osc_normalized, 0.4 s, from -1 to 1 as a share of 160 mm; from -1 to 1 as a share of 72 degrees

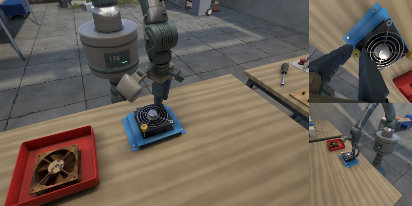R 612 53 80, 0 0 -100, 49 -87 0, 22. Camera 1027 -149 503, -67 30 -68, 40 92 1

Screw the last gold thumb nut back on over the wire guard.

[-0.001, 0.003, -0.001, -0.005, 0.001, -0.009, -0.37]
